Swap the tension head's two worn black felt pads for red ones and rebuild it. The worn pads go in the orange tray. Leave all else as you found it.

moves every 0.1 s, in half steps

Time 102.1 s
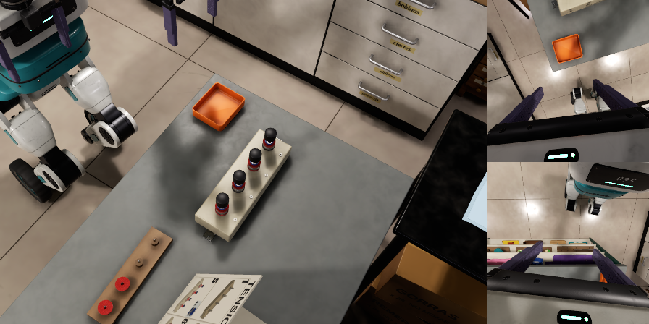C559 R401723442500600500566500575128e330678431 L483729479500600500434500425128e454687544

hold
B504500499
B513500495
B526500490
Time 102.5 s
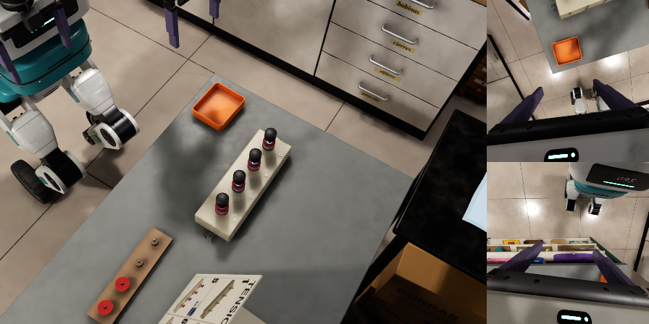C559 R402723440500600500567500575128e331678430 L485729475500600500433500425128e456687542

B538499485
B548499481
B555499478
B559499477
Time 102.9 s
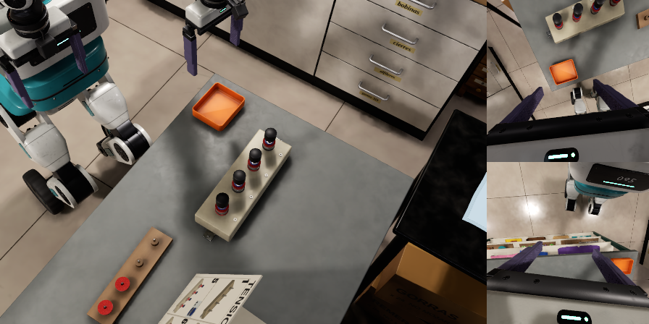C559 R413723422500600500571500570128e340678418 L498729452500600500429500430128e472687522

B561499476
B560499476
B557499478
B550499480
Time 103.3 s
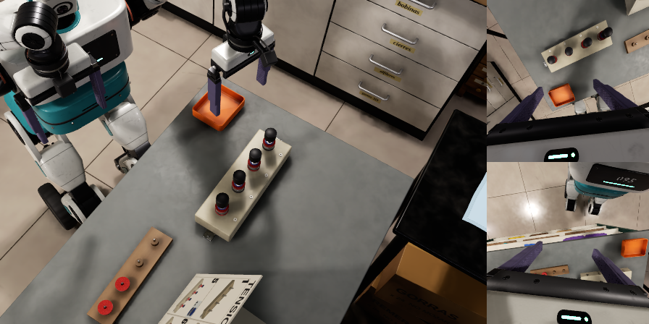C559 R425723400500600500576500565128e352678401 L512729424500600500424500435128e491687495

B541499484
B530499488
B519500493
hold
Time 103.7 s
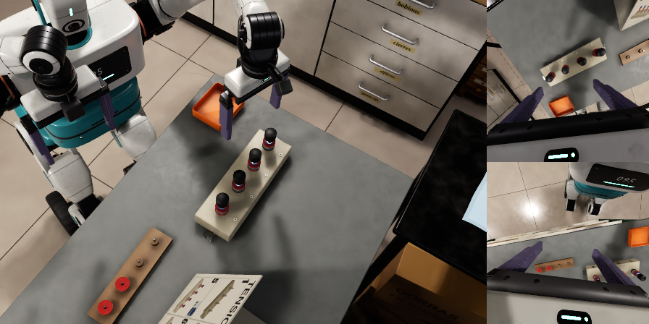C559 R430723389500600500578500563128e358678391 L517729411500600500422500437128e500687480

hold
hold
hold
hold
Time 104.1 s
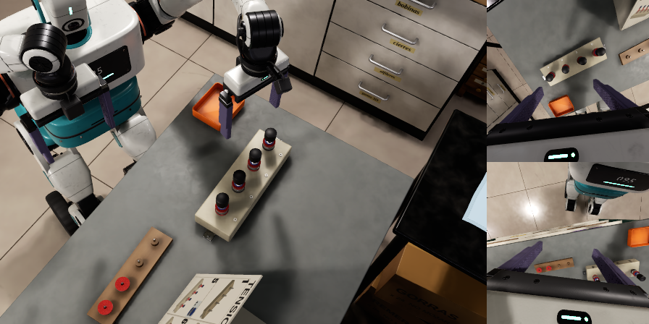C559 R430723390500600500578500563128e358678392 L517729411500600500422500437128e500687480

hold
hold
R515506505501522496460e504504493 L507510505500502500460
R534514513500544488460e504506491 L516524511500502500460e529516518
R561524520502562480460e507510483 L533544521500502500460e541522529
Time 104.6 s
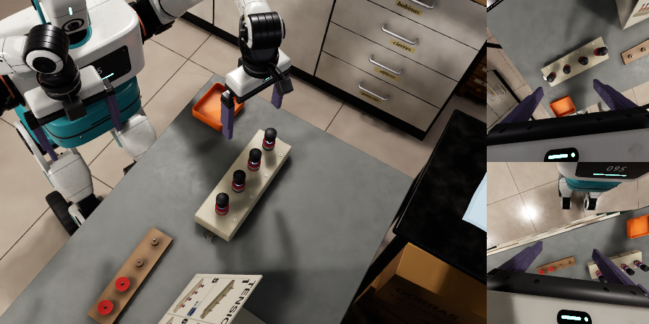C559 R432724391503600500585498553128e359679390 L518731412500600500422500438128e503688482

R582530529507576473500e514512482 L543560529500504500500
R593534535513580468460e515510485 L547568532500504500460
R599534536515580466460e515502497 L545566529500504500460e547536538
R599536536521580466475e518500500 L534548523500504500469e540534526
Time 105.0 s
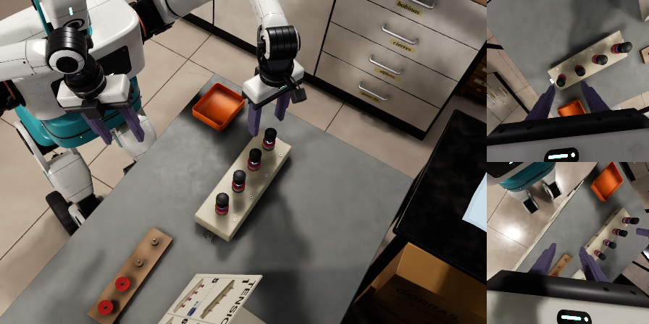C559 R453732398526597498596474490049e363680388 L529746419500600500420500440057e513694491

R599536536527578465500 L524530515e519518516
R597534534532574464500e522494511 L509512506
R599532536534574462500e527492516
R599532536540572463500e534488525
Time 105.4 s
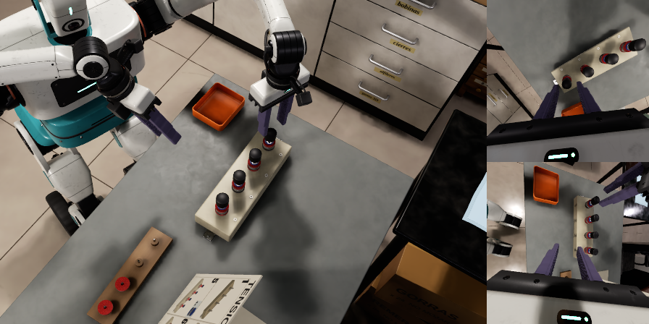C559 R475740406549587497564462433046e369678391 L532750421500600500419500441047e515697493

R597532536544568464500e540486535
R595530533548564463500e545488538
R587528532552560466500e548484557
R565520523546550473500e540486557
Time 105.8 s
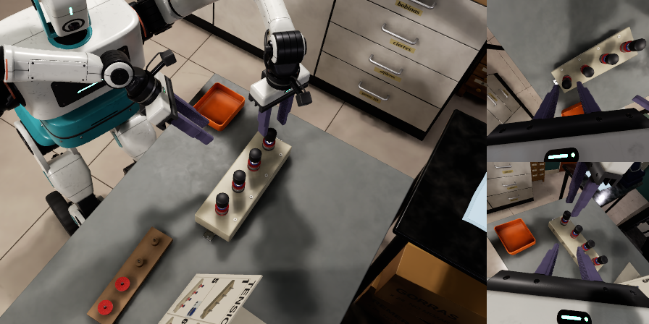C559 R496747414569573497513483402046e379675400 L532750421500600500419500441047e515697493

R542512515536538481500e527492538
R519504506520520490500
R506500501
hold
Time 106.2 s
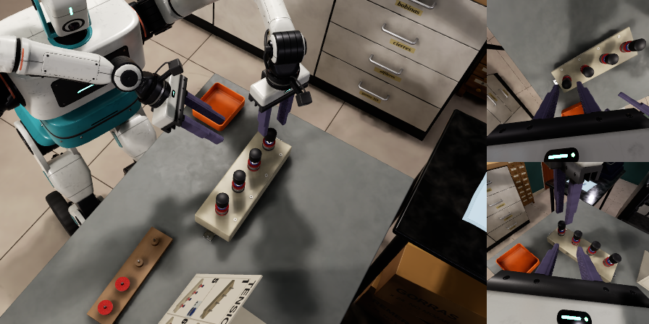C559 R501748416574567496495500400046e383674406 L532750421500600500419500441047e515697493

hold
L502512502500506500500
L501526504500514500500
L501538504500518500500
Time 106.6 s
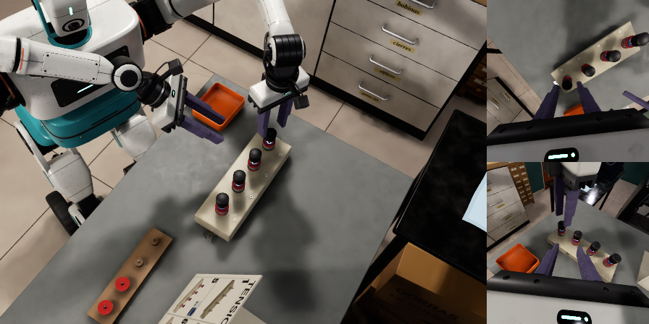C559 R501748416574567496495500400046e383674406 L532754422500600500415500447047e516698494

L501546504500520500500
L500540502500520502500e521528508
L500528500500516500476e520528504
L502516500500508500500e510514502
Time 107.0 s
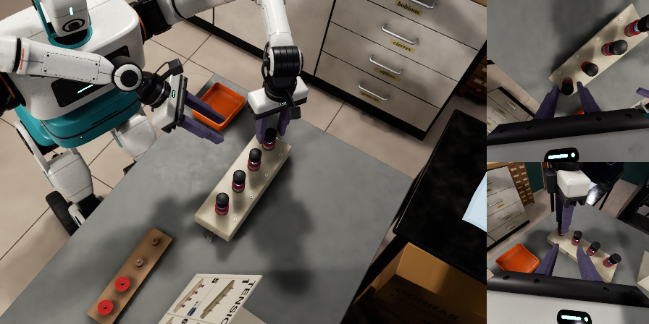C559 R502748416574567496495500400046e383674406 L532762422500600500409500458047e520703496

hold
hold
hold
hold
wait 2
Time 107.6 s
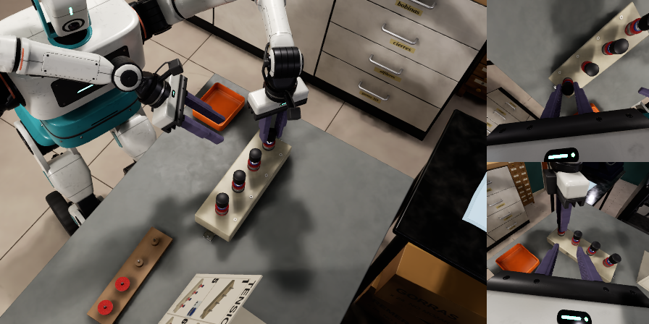C559 R501748416574567496495500400046e383674406 L532762422500600500409500459029e521703496

L500500500500452500490
L500500500500404500500
L500500500500388500500e486480499
L500500500500388500500e490486500
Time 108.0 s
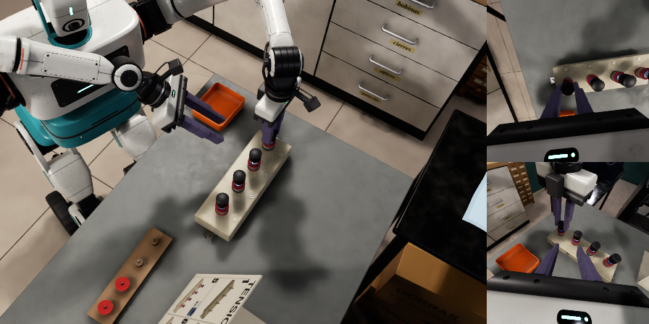C559 R502748416574567496495500400046e383674406 L532762422500600500447500415029e519701496

L500500500500388500500
L498500500500386500500e500500498
L498500500500386500500
L498500500500388500500e498498498
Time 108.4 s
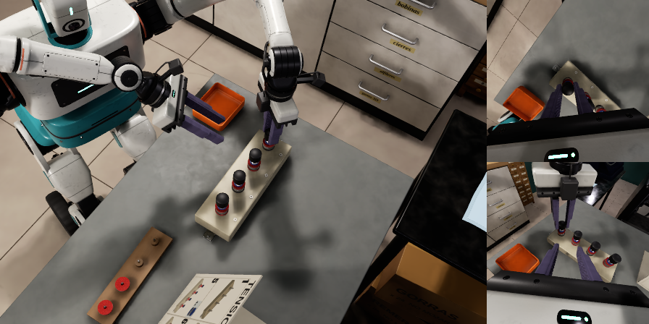C559 R502748416574567496495500400046e383675406 L532762422500600500541500409029e518700496

L498500498500388500500e502502498
L498500498500388500500
L500500498500388500500e502502498
L500500498500388500500
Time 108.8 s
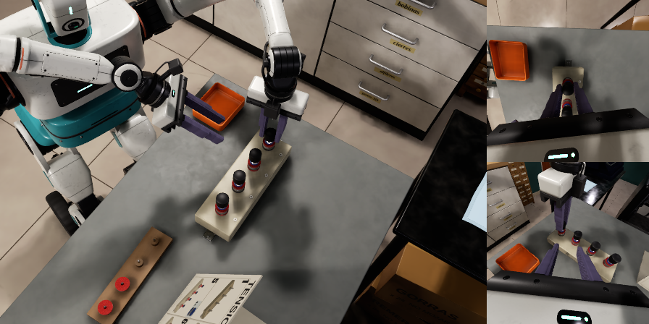C559 R501748416574567496495500400046e383674406 L532762422500600500596500472029e519700496

L500500498500388500500e502504500
L500500498500388500500
L500500498500386500500e500502500
L500500498500386500500
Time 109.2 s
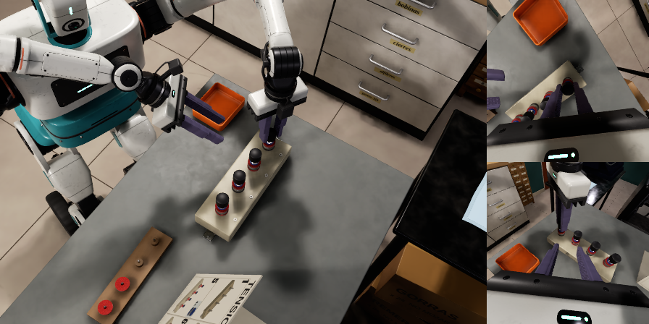C559 R501748416574567496495500400046e383674406 L532762422500600500583500556029e519700496

L500500498498388500500e502502500
L500500498498388500500
L500500498500388500500e500500500
L500500498500388500500
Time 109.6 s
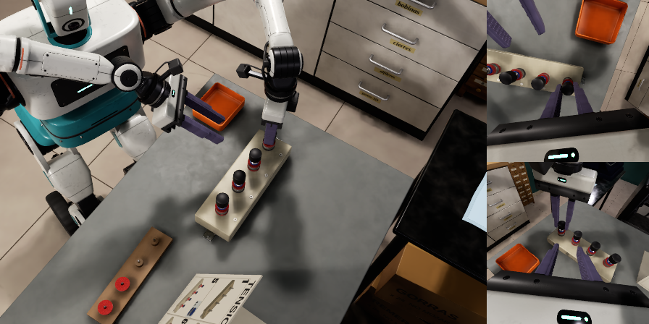C559 R501748416574567496495500400046e383674406 L532762422500600500512500599029e519700496

R500502500 L500500498500388500500e502504500
L500500498500386500500
L500500498500386500500e502504500
L500500498500388500500
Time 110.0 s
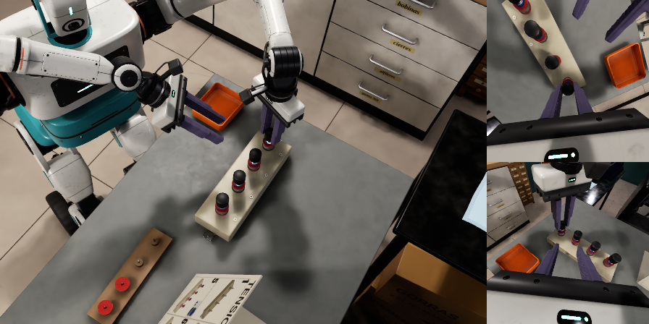C559 R501748416574567496495500400046e383674406 L532762422500600500431500573029e519700496

L500500500500388500500
L500500500500396500510
L500500500500436500500
L500500500500478500500
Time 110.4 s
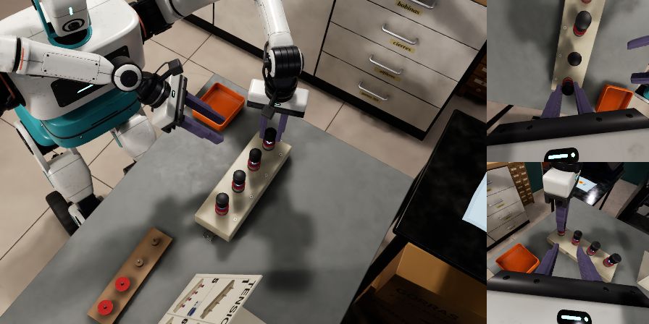C559 R501748416574567496495500400046e383674406 L532762422500600500402500520029e517698496

hold
hold
hold
hold
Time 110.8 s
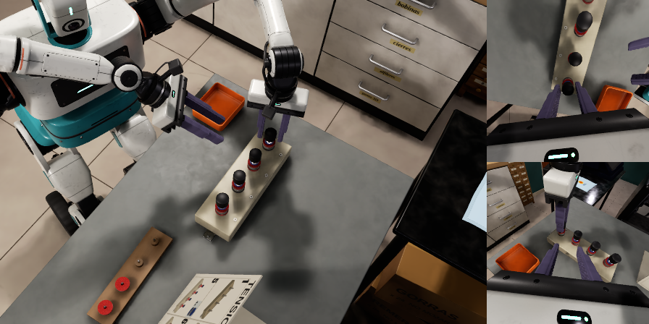C559 R501748416574567496495500400046e383674406 L532762422500600500402500520039e517698496

hold
L500500500500508500500
L500500500500548500500
L500500500500592500500
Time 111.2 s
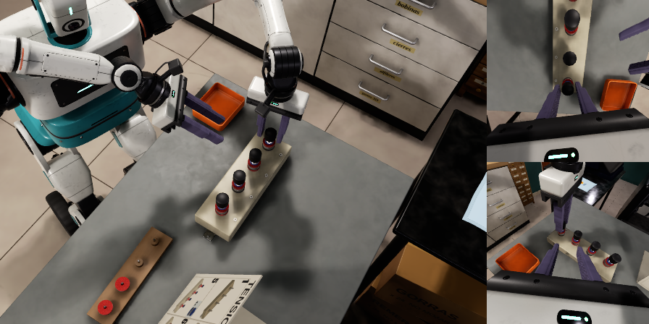C559 R501748416574567496495500400046e383674406 L532761422500600500406500535039e518699496

L500500500500610500500
L500500500500612500500
L500500500500612500500
L500500500500614500500e508514502
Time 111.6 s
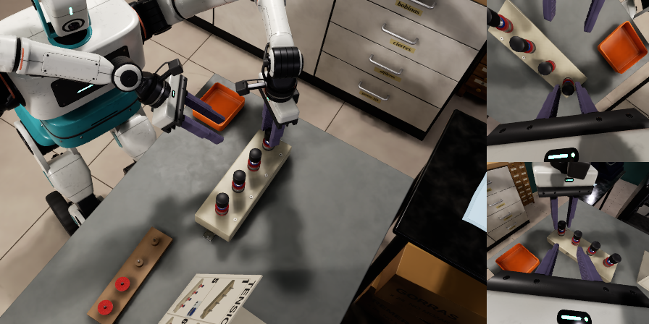C559 R501748416574567496495500400046e383674406 L532761422500600500476500597039e521704496

L500500500500614500500
L500500500500612500500
L500500500500612500500
L500500500500614500500e508512502
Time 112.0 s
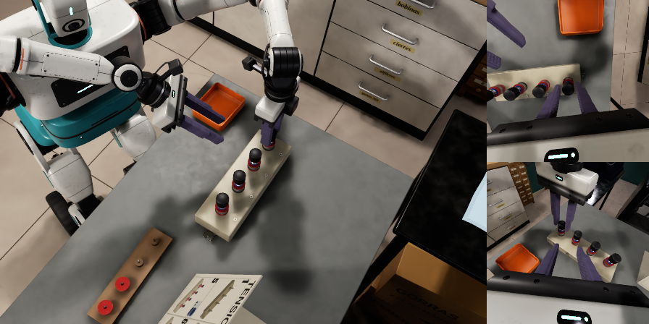C559 R501748416574567496495500400046e383675406 L532761422500600500559500580039e523707495

L500500500500614500500
L500500500500612500500
L500502500500612500500
L500500500500614500500e504510499
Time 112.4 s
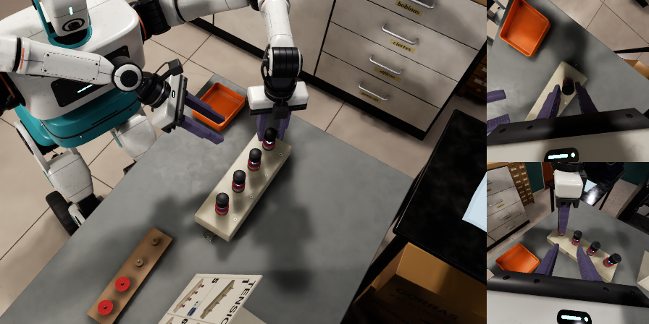C559 R501748416574567496495500400046e383674406 L532762422500600500600500506039e525710495

L500500500500614500500
L500500500500612500500
L500500500500612500500
L500500500500612500500e503508496
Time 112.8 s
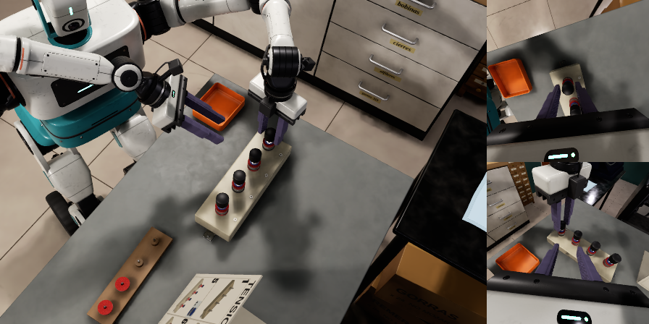C559 R501748416574567496495500400046e383674406 L532761422500600500569500427039e526713495

L500500500500612500500
L500500500502614500500
L500502500502614500500
L500500498500612500500e503506496
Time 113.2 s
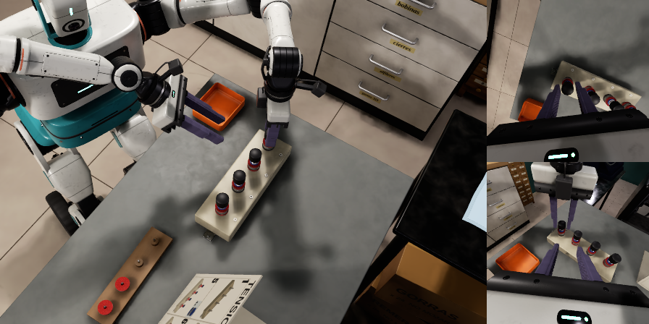C559 R501748416574567496495500400046e383675406 L532762422500600500488500401039e527716494

L500500500500612500500
L500500500500614500500
L500500500500614500500
L500500500500604500484
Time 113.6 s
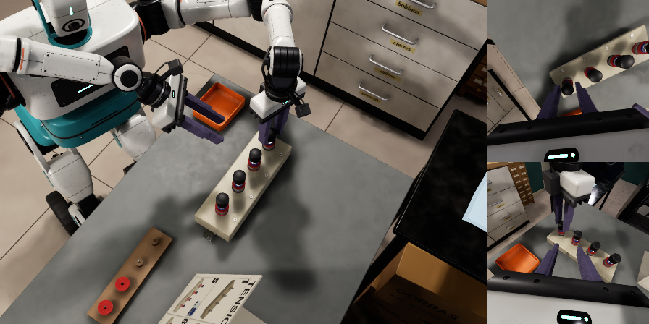C559 R501748416574567496495500400046e383674406 L532761422500600500417500445039e528718493

L500500500500564500500e500500500
L500500500500522500500
L500500500500504498500
hold
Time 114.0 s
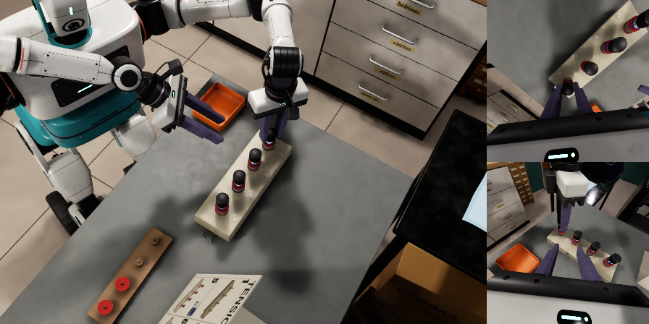C559 R501748416574567496495500400046e383674406 L532762422500600500408500462030e528718493

L500500500500500500500
hold
L500500500500500500490
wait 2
L500500500500452500500
L500500500500404500500
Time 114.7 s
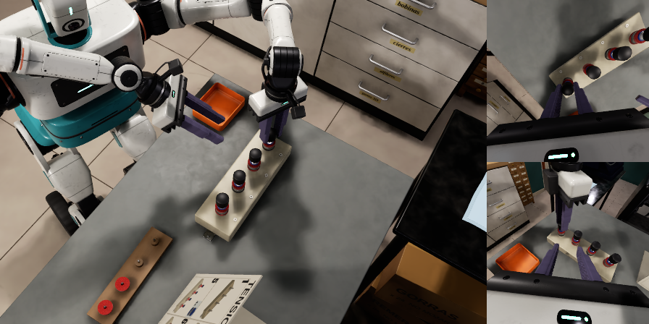C559 R501748416574567496495500400046e383674406 L532762422500600500420500439029e528718493

L498500500500390500500
L498500500500390500500e495486503
L498500500500390500500
L498500500500388500500
